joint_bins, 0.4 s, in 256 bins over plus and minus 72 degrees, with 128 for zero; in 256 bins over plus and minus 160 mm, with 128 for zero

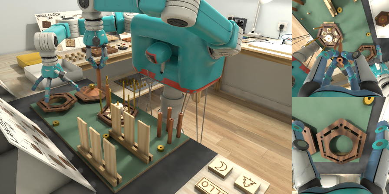R joints 79 46 -66 83 86 -93 97, 531 -201 86, -1 0 -100, 72 -70 0, 126, tips 0 -94 109, 94 0 110, 0 94 110, -94 0 110. L joints 117 29 -85 80 -62 87 89, 439 -3 240, 0 0 -100, 96 27 0, 11, tips 0 11 123, 12 0 123, 0 -13 123, -12 0 123. Torso joints 380. Base. Camera 836 662 524, -61 -63 -48, -73 68 2

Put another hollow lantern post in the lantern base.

128 128 128 128 128 128 128 255 128 128 128 128 128 128 128 128 128 128 128 128 126 128 127 129 127 126 129 0 128 128 128 128 128 128 128 128 128 128 128 128 128 128 128 128
